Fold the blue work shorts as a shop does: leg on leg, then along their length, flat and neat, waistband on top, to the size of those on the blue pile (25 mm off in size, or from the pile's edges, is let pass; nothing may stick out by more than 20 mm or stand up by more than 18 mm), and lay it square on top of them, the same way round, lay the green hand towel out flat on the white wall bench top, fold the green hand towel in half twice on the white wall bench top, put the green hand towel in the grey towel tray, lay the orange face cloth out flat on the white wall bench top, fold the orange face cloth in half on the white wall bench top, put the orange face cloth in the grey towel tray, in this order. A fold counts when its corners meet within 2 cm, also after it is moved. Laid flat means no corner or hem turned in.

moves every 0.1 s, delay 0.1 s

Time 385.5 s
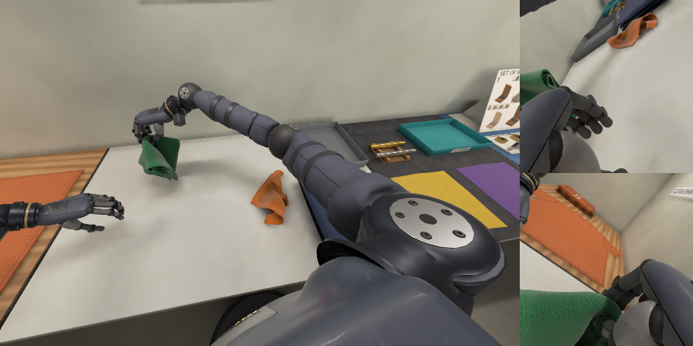C549 R407592365460591493410459484003t517543622i521562626m504560625r487554622l473556609e517573341 L387620307526595516418531452050t515486625i521421626m504420626r488420622l472418610e372573216 E466549

hold
hold
hold
hold
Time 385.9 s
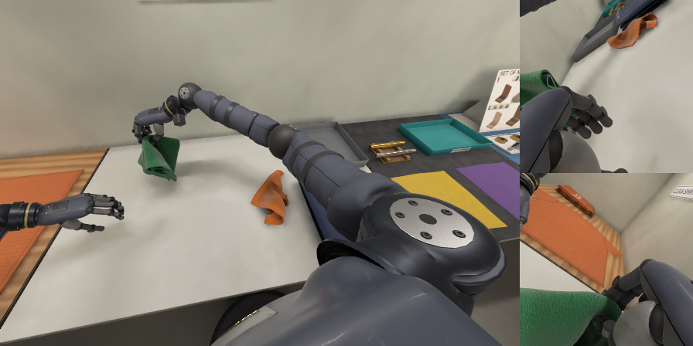C549 R407592365460591493410459484003t517543622i521562626m504560625r487554622l473556609e517573341 L387620307526595516418531452050t515486625i521421626m504420626r488420622l472418610e372573216 E466549

hold
hold
hold
hold
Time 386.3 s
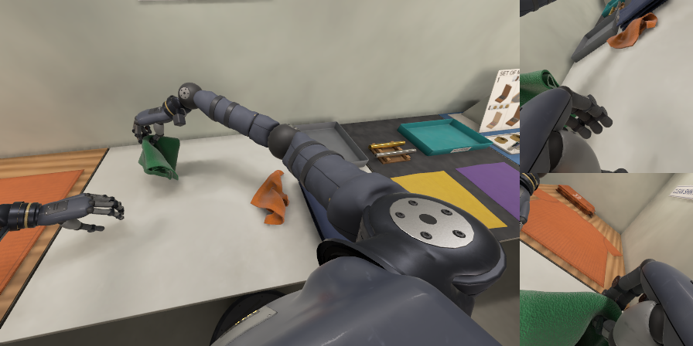C549 R407592365460591493410459484003t518543622i521562626m504560625r487554622l473556609e517573341 L387620307526595516418531452050t515486625i521421626m504420626r488420622l472418610e372573216 E466549

hold
hold
hold
hold
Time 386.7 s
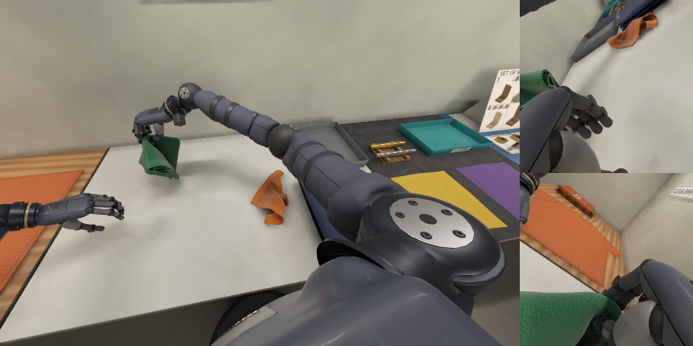C549 R407592365460591493410459484003t517543622i521562626m504560625r487554622l473556609e517573341 L387620307526595516418531452050t515486625i521421626m504420626r488420622l472418610e372573216 E466549

hold
hold
hold
hold
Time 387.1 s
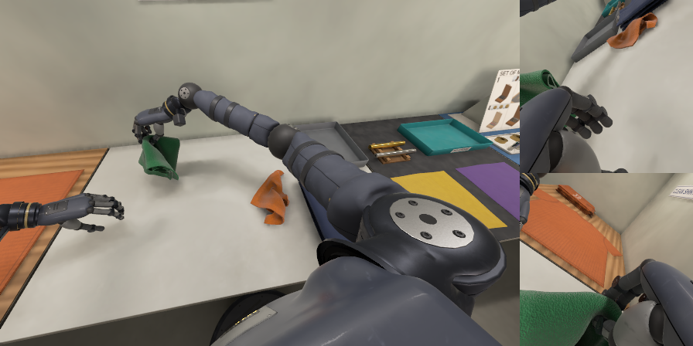C549 R407592365460591493410459484003t517543622i521562626m504560625r487554622l473556609e517573341 L387620307526595516418531452050t515486625i521421626m504420626r488420622l472418610e372573216 E466549

hold
hold
hold
hold
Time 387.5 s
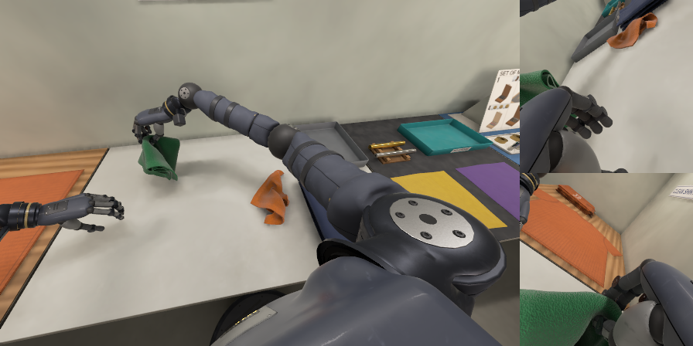C549 R407592365460591493410459484003t517543622i521562626m504560625r487554622l473556609e517573341 L387620307526595516418531452050t515486625i521421626m504420626r488420622l472418610e372573216 E466549

hold
hold
hold
hold
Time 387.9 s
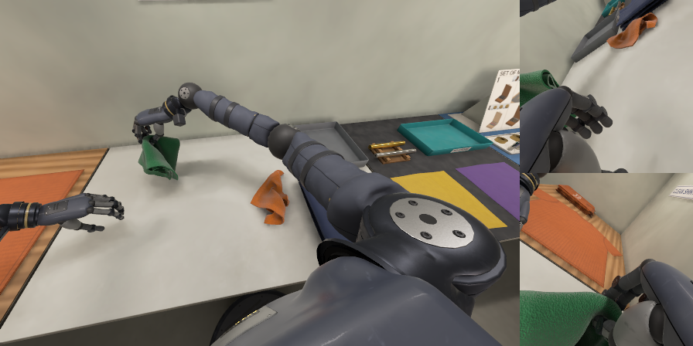C549 R407592365460591493410459484003t517543622i521562626m504560625r487554622l473556609e517573341 L387620307526595516418531452050t515486625i521421626m504420626r488420622l472418610e372573216 E466549

hold
hold
hold
hold
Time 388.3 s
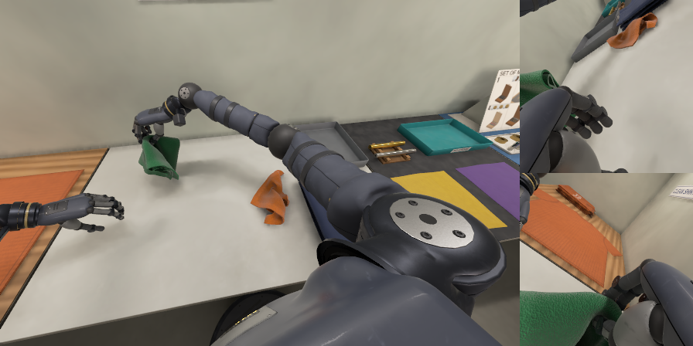C549 R407592365460591493410459484003t517543622i521562626m504560625r487554622l473556609e517573341 L387620307526595516418531452050t515486625i521421626m504420626r488420622l472418610e372573216 E466549

hold
hold
hold
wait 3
R506505501500504497500
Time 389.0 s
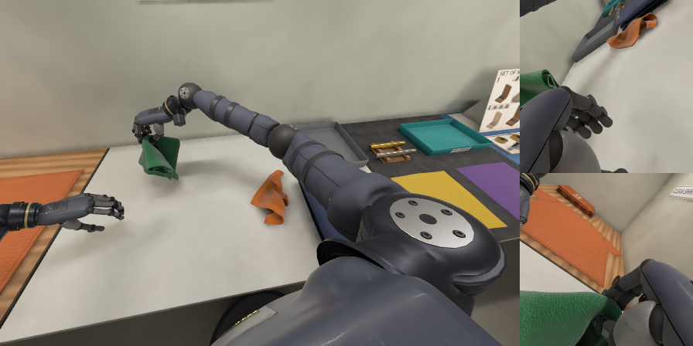C549 R407592365460591493410459484003t517543622i521562626m504560625r487554622l473556609e517573341 L387620307526595516418531452050t515486625i521421626m504420626r488420622l472418610e372573216 E466549

R511510503500508495500
R516512506500509494500
R519511509501509494500
R520509511501508495500
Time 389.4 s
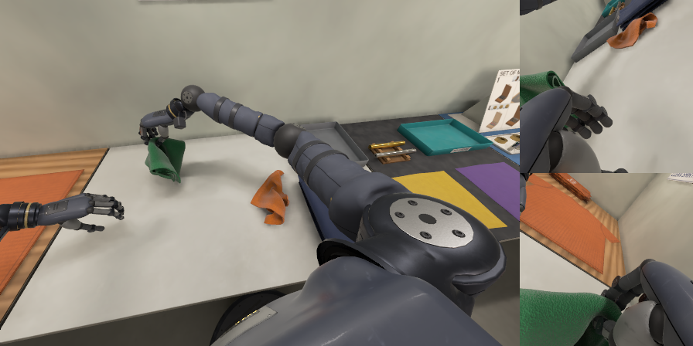C549 R412596367466594497406466494003t517543622i521562626m504560625r487554622l473556609e524573343 L387620307526595516418531452050t515486625i521421626m504420626r488420622l472418610e372573216 E466549

R520507511500507496500
R521506511499506497500
R521506512500505497500
R521506513500505497500
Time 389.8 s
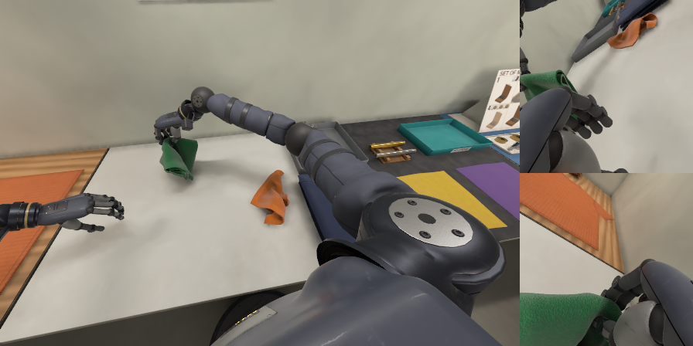C549 R421600373471596500404471504004t517543622i522562626m504560625r487554622l473556609e531573345 L387620307526595516418531452050t515486625i521421626m504420626r488420622l472418610e372573216 E466549

R521505512500505497500e517496503
R521506512500505497500
R520506512500504497500
R520508511
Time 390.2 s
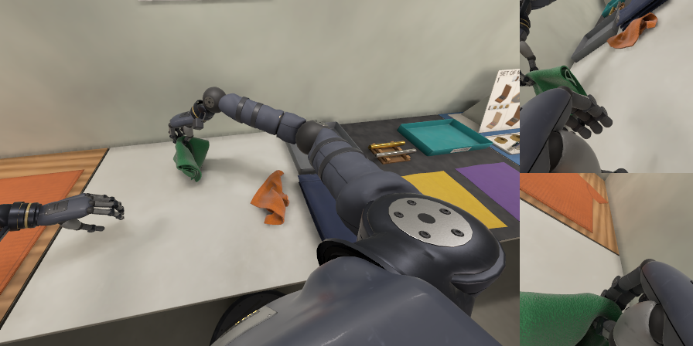C549 R430603378476597502404475511004t517543622i522562626m504560625r487554622l473556609e538573346 L387620307526595516418531452050t515486625i521421626m504420626r488420622l472418610e372574216 E466549

R520508511500501499500
R521510511500501498500
R521510510
R520511510
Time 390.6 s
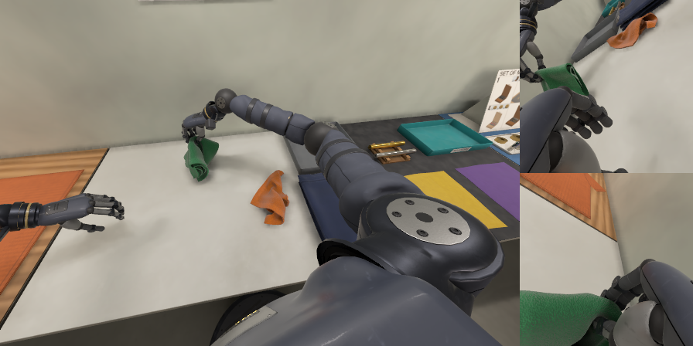C549 R439607383478598503403478513004t517543622i522562626m504560625r487554622l473556609e544574345 L387620307526595516418531452050t515486625i521421626m504420626r488420622l472418610e372574216 E466549

R520511510500501499500
R520511510
R518511508499500499500
R512508505
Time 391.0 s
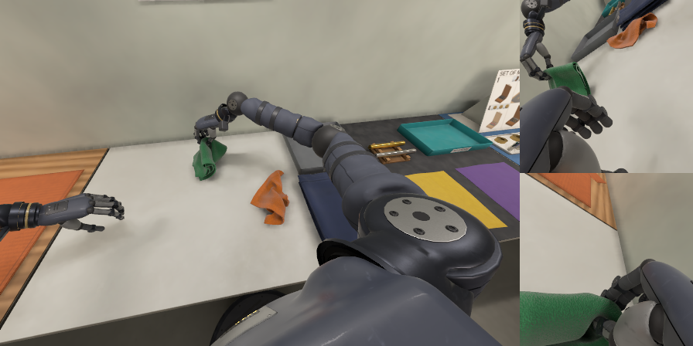C549 R448612387479598503403479514004t517543622i522562626m504560625r487554622l473556609e550576344 L387620307526595516418531452050t515486625i521421626m504420626r488420622l472418610e372574216 E466549

R504502502500500499500
hold
hold
hold
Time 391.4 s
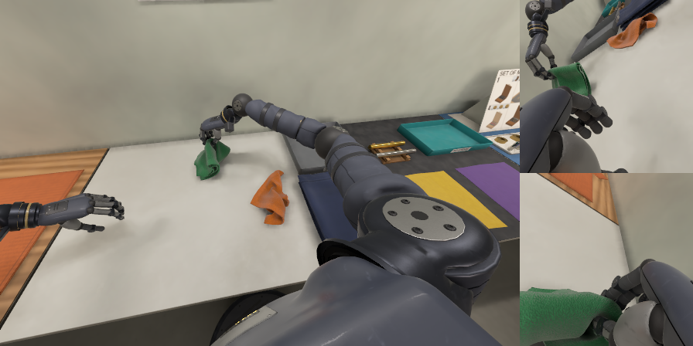C549 R450613388480598502403480513004t517543622i522562626m504560625r487554622l473556609e550576344 L387620307526595516418531452050t515486625i521421626m504420626r488420622l472418610e372573216 E466549

hold
hold
R509503503500495499500
R518507505500490498500
R522510507500488498500
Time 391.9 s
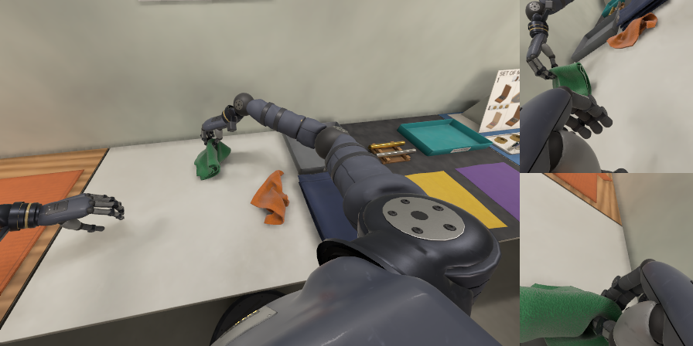C549 R453614389481598501402481506004t517543622i522562626m504560625r487554622l473556609e551577344 L387620307526595516418531452050t515486625i521421626m504420626r488420622l472418610e372573216 E466549

R522510506500487498500
R522509506500487498500
R522509506500488498500
R522510506500489498500m501490496e499497501
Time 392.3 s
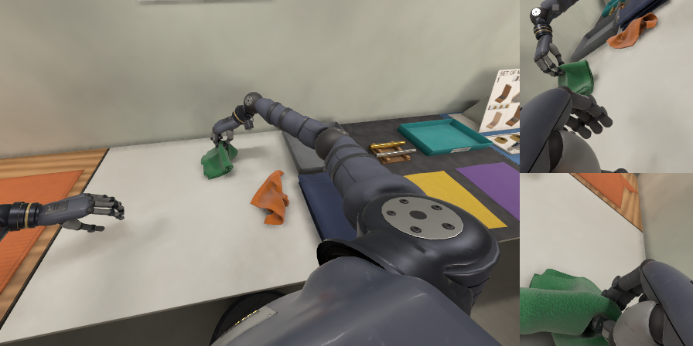C549 R463619392484599498402483488003t517543622i521562626m504560625r487554622l473556609e550578344 L387620307526595516418531452050t515486625i521421626m504420626r488420622l472418610e372573216 E466549

R522511506500491498500
R523511506500493498500
R523512505500493498500
R523512506500494498500
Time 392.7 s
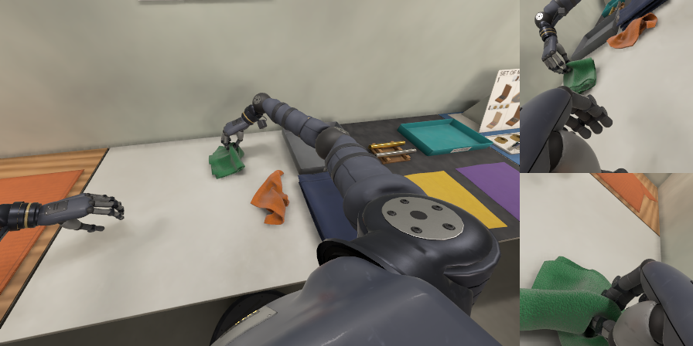C549 R473623394486599496404486476003t518542622i521562626m504560625r487554622l473556609e550577344 L387620307526595516418531452050t515486625i521421626m504420626r488420622l472418610e372573216 E466549

R523512506500494498500t502529484
R523512506500495499500
R523511506500496499500
R523510507
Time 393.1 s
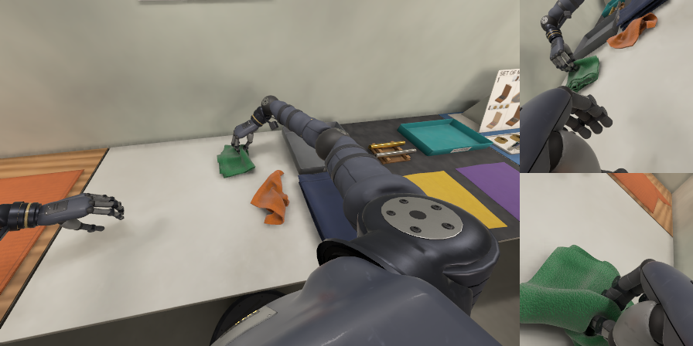C549 R483629397488599495406487469003t518542622i521562626m504560625r487554622l473556609e551578344 L387620307526595516418531452050t515486625i521421626m504420626r488420622l472418610e372573216 E466549

R524510507501501500500
R524511507501502500500
R524511507500502499500
R524511507500502499500
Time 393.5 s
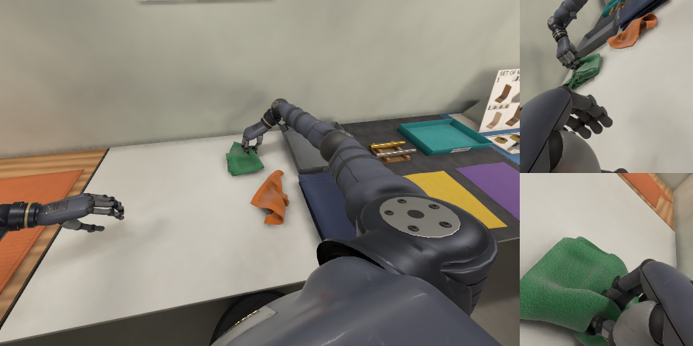C549 R493632400488599496405487470003t518542622i521562626m504560625r487554622l473556609e554579343 L387620307526595516418531452050t515486625i521421626m504420626r488420622l472418610e372573216 E466549

R524511507500502499500
R516509505
hold
hold
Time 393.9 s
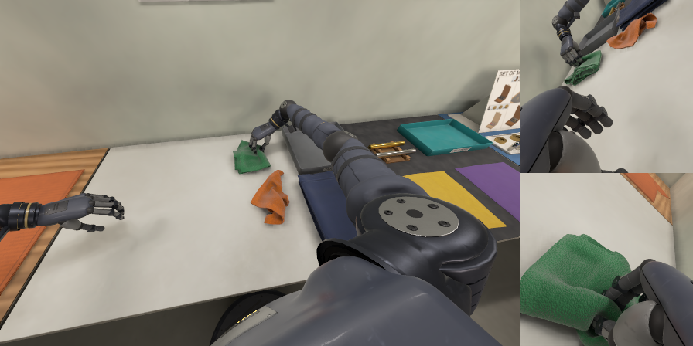C549 R499634402487599496405487472003t518542622i521562626m504560625r487554622l473556609e556579343 L387620307526595516418531452050t515486625i521421626m504420626r488420622l472418610e372574216 E466549

R502507500
hold
hold
R498493499501502494500e508492502
R493479499502503489500
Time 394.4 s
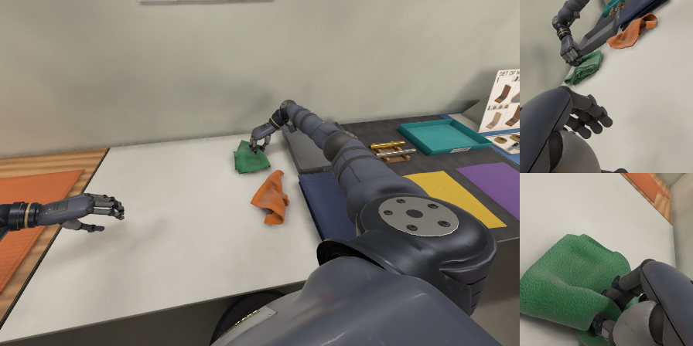C549 R498632402490599497404490473003t518542622i521562626m504560625r487554622l473556609e558578343 L387620307526595516418531452050t515486625i521421626m504420626r488420622l472418610e372573216 E466549

R489471498503504487500
R487467497503504488500
R486466497502504489500
R486466498502505490500
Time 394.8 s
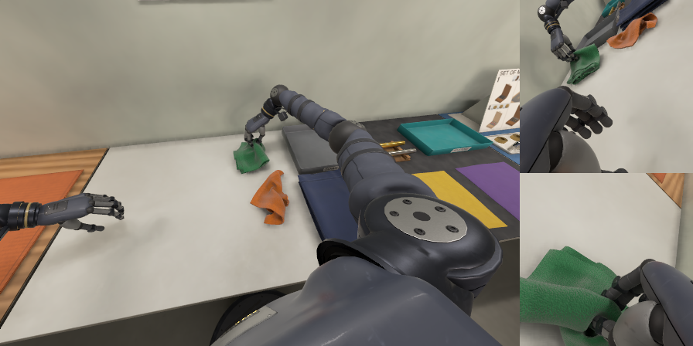C549 R494619401508600501403508478003t518542622i522562626m504560625r487554622l473556609e558570345 L387620307526595516418531452050t515486625i521421626m504420626r488420622l472418610e372573216 E466549

R487467499502506491500
R488468498501508491500
R487467498501509491500
R486468499501508492500
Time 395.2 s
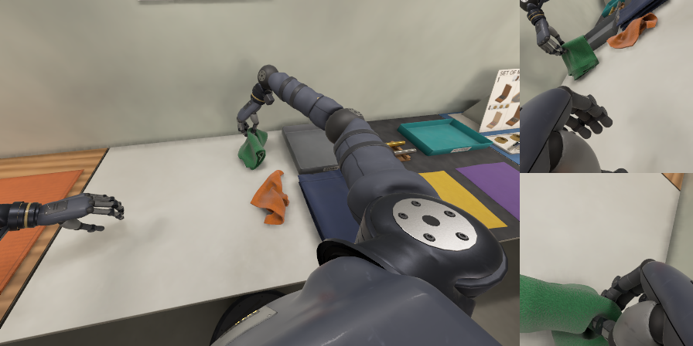C549 R489605400521598501403521490004t518542622i522561626m504560625r487554622l473556609e553563347 L387620307526595516418531452050t515486625i521421626m504420626r488420622l472418610e372573216 E466549

R485470500501509491500e480478504
R485474500501510491500
R488481501501512494500
R492489502500513498500
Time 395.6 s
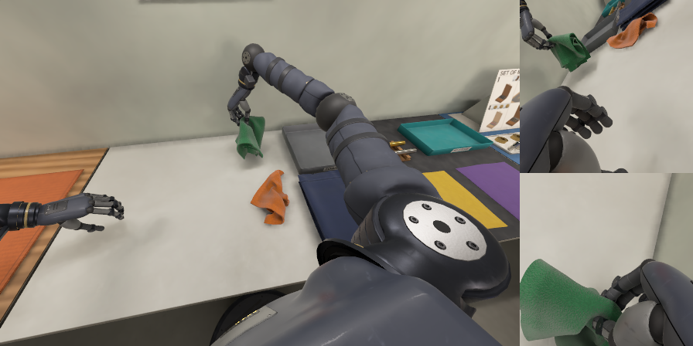C549 R484594400532595498405532505004t517542623i522561626m504560625r487554622l473556609e546555349 L388620307526595516418531452050t515486625i521421626m504420626r488420622l472418610e372573216 E466549

R495493502500514500500
R495493503501515501500
R494492503501515501500
R494492504500514500500
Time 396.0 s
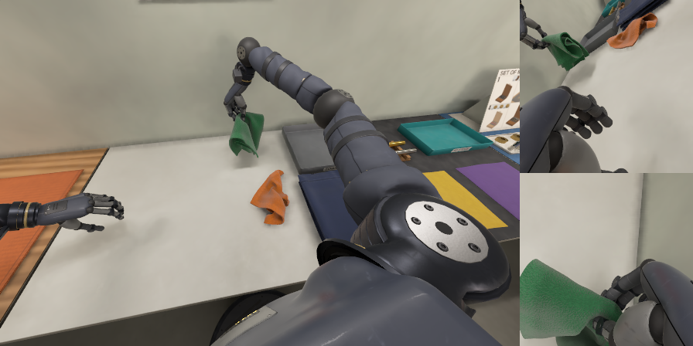C549 R481591401530595492409531525004t517542622i522561626m504560625r487554622l473556609e544554348 L387620307526595516418531452050t515486625i521421626m504420626r488420622l472418610e372573216 E466549

R493493504500514500500
R493494504501514500500
R493494504501514500500
R494495504500515500500
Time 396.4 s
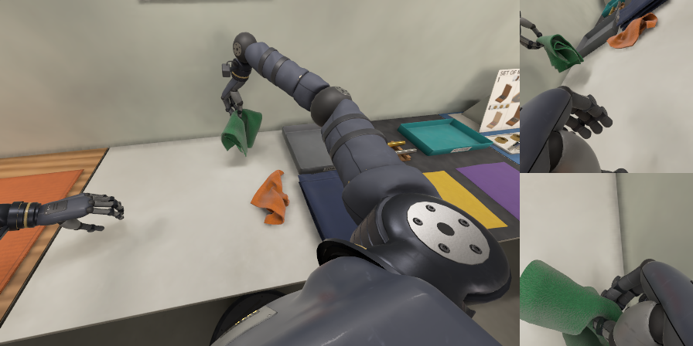C549 R478588403528595486416531544004t517542622i522561626m504560625r487554622l473556609e542552349 L387620307526595516418531452050t515486625i521421626m504420626r488420622l472418610e372573216 E466549

R494495504500515500500
R494496505501514500500
R493496504501514500500
R494497504500515500500
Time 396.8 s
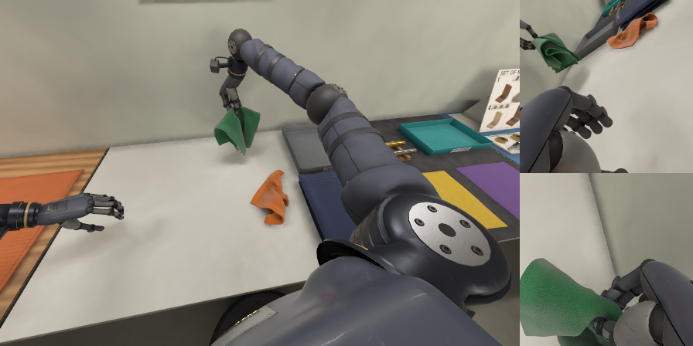C549 R475586405524595481427531561004t516542622i522561626m504560625r487554622l473556609e539551348 L387620307526595516418531452050t515486625i521421626m504420626r488420622l472418610e372573216 E466549

R495498504500515500500e495493499
R495499504501514500500e495494500
R495499504501514500500
R495500504501514500500
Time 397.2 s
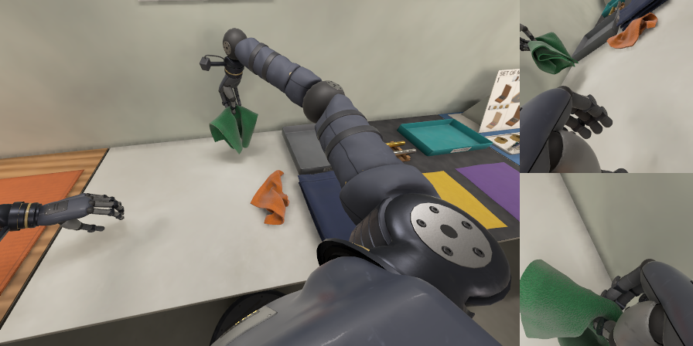C549 R473586407519595477442530576004t516542622i522561626m504560625r487554622l473556609e536549348 L387620307526595516418531452050t515486625i521421626m504420626r488420622l472418610e372574216 E466549

R495500504501515500500m500489495
R495500503501515500500
R495500503501514500500i498478491
R496501503501514500500
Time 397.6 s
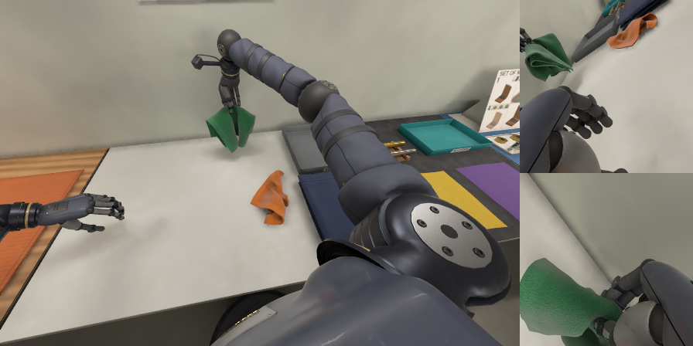C549 R470587408514596474460529587004t515542622i521561626m503560625r487554622l473556609e533549348 L387620307526595516418531452050t515486625i521421626m504420626r488420622l472418610e372574216 E466549

R496502503501514500500
R496502504501515500500
R496502504500515500500
R496502503500514500500
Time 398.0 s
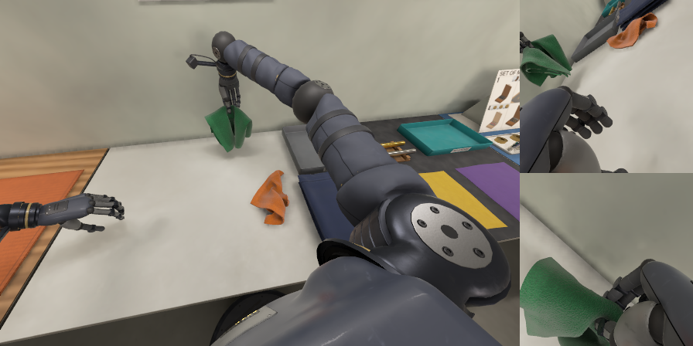C549 R468588410508596473480528594004t514542622i519561626m503560625r487554622l473556609e529549347 L387620307526595516418531452050t515486625i521421626m504420626r488420622l472418610e372573216 E466549

R496503503501514500500
R496503503501515500500
R496504503501515500500
R496505503501514500500
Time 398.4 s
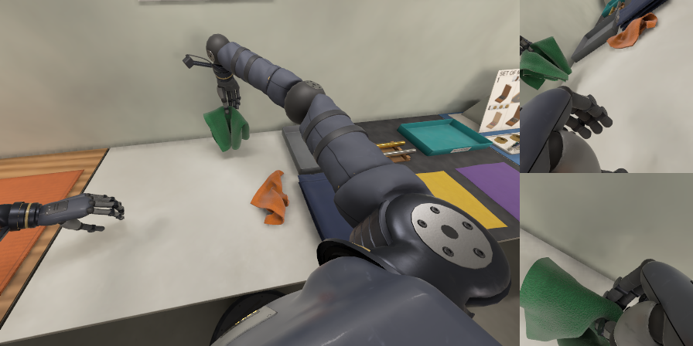C549 R466589411502596473501527596004t514542622i519561626m503560625r487555622l473556609e524549346 L387620307526595516418531452050t515486625i521421626m504420626r488420622l472418610e372573216 E466549

R496506503501514500500
R497505503501514500500
R498503502501509500500
hold
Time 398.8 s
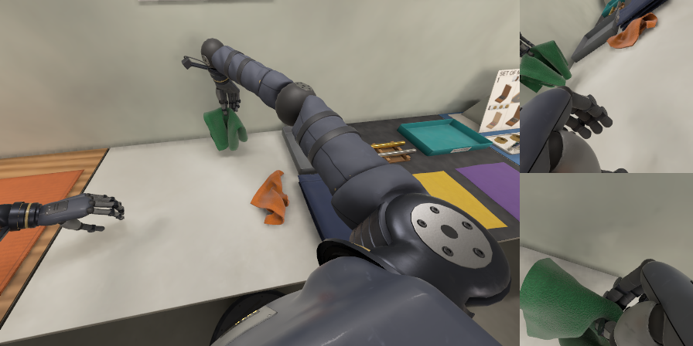C549 R465591412497597474518526595004t514542622i519561626m503560625r487555622l473556609e520549345 L387620307526595516418531452050t515486625i521421626m504420626r488420622l472418610e372573216 E466549

hold
hold
hold
hold
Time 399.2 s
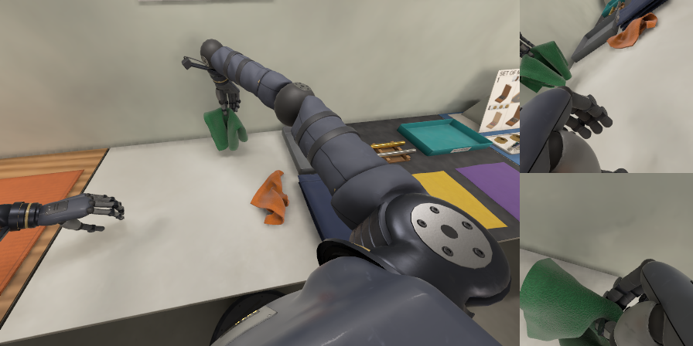C549 R465591412497597475518526595004t514542622i519561626m503560625r487555622l473556609e520549345 L387620307526595516418531452050t515486625i521421626m504420626r488420622l472418610e372573216 E466549

hold
hold
hold
hold
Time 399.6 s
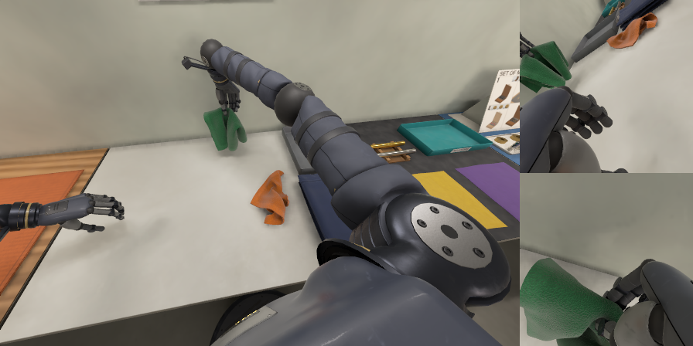C549 R465591412497597475518526595004t514542622i519561626m503560625r487555622l473556609e520549345 L387620307526595516418531452050t515486625i521421626m504420626r488420622l472418610e372573216 E466549

hold
hold
hold
hold
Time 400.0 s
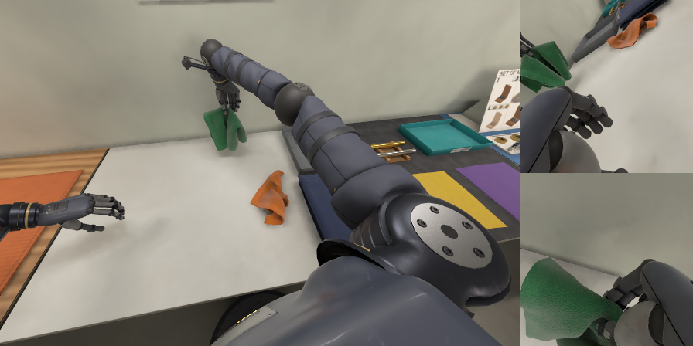C549 R465591412497597475518526595004t514542622i519561626m503560625r487555622l473556609e520549345 L387620307526595516418531452050t515486625i521421626m504420626r488420622l472418610e372574216 E466549

hold
hold
hold
hold
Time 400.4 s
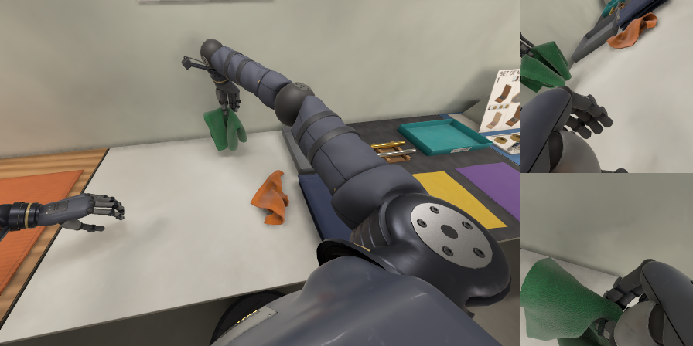C549 R465591412497597475518526595004t514542622i519561626m503560625r487555622l473556609e520549345 L387620307526595516418531452050t515486625i521421626m504420626r488420622l472418610e372574216 E466549

hold
hold
hold
hold
